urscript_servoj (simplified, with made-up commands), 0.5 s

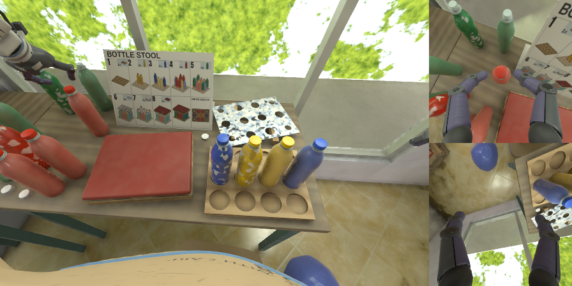R joints 159 54 -135 119 -84 29 70, 331 -403 1128, 14 -5 -99, 29 96 0, 126, tips 0 -74 146, 0 74 147. L joints 126 63 -123 86 -68 -11 -130, 503 566 1065, 48 29 -83, 51 -86 0, 47, tips 0 32 146, 0 -31 146. Torso joints 528. Base. Head 9 53. Camera 92 12 1389, 59 9 -80, 16 -99 0
right: servoj([2.7770, 0.9462, -2.3591, 2.0845, -1.4642, 0.5048, 1.2201])
right: rq_move(0)
right: set_thumb([0.000, -0.074, 0.146])
right: set_index([0.000, 0.074, 0.147])
left: servoj([2.1991, 1.0931, -2.1487, 1.4990, -1.1867, -0.1925, -2.2678])
left: rq_move(160)
left: set_thumb([0.000, 0.032, 0.146])
left: set_index([0.000, -0.031, 0.146])
set_torso([0.528])
set_base([0.000, 0.000, 0.0000])
set_head([0.1575, 0.9215])

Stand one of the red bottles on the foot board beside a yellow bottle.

left: servoj([2.1974, 1.0878, -2.1469, 1.5050, -1.1881, -0.1954, -2.2580])
left: rq_move(159)
set_base([0.000, 0.000, -0.0004])
